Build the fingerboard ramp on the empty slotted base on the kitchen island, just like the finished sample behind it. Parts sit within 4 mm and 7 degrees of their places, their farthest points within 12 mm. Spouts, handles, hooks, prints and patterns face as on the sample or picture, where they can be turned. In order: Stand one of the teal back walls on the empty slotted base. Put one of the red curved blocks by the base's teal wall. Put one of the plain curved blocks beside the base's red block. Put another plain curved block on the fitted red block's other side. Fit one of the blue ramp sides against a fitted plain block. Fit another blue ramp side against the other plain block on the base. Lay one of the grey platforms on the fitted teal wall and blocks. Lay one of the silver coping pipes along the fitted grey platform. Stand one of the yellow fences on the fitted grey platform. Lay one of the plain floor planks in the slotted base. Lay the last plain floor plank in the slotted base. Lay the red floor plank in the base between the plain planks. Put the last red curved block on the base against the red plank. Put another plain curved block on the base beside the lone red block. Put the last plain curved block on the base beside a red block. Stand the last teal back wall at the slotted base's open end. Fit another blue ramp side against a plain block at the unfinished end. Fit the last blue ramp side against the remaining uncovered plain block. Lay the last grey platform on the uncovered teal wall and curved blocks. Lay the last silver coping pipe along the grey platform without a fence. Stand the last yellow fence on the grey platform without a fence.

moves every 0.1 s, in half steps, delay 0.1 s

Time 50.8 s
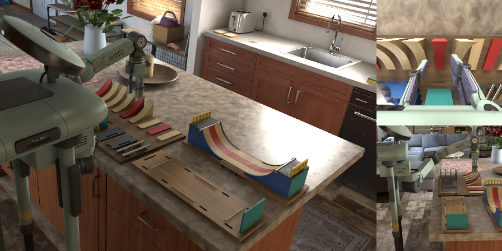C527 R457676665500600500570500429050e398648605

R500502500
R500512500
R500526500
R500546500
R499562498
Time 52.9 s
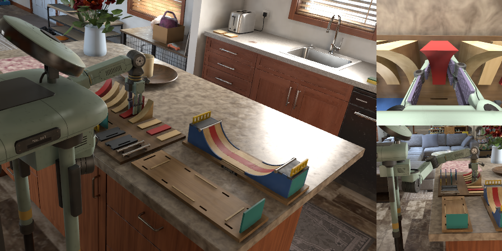C527 R457697664500600500570500429036e391658607

hold
R500486500
R500466500
R500436500
R502414499
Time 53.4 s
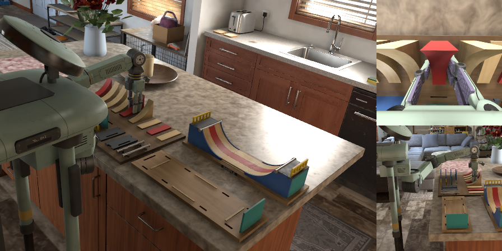C527 R457694664500600500570500429036e392657606

R502400496
R506406488500502500500
R516432471500508500500
R529464452500514500500
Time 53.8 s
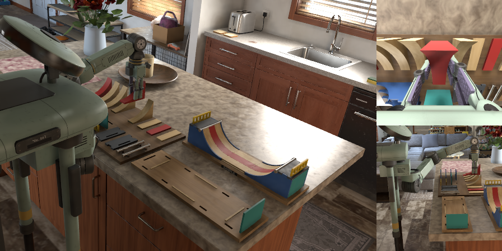C527 R457675663500600500570500428036e397647605

R542490429500520500500
R551506413500524500500
R553514404500526500500
R557516399497528500500
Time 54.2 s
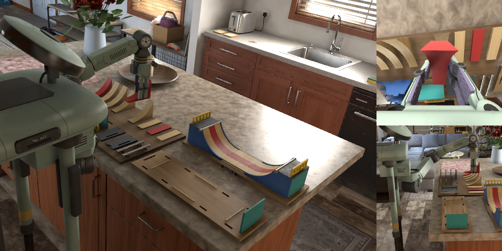C527 R465671650500600501560501420036e396645603

R558516400497528500500
R558514403497528500500
R558514400499528498500
R558514400499528498500
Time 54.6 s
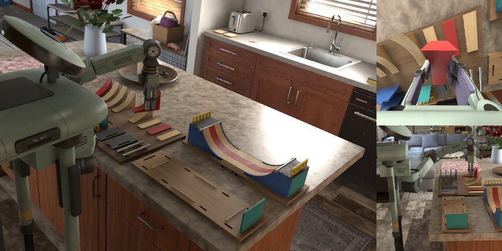C527 R477674630500600501543501410036e397645603

R557516401497528500500
R558516400498528501500
R558514400500528500500
R557512401499528498500
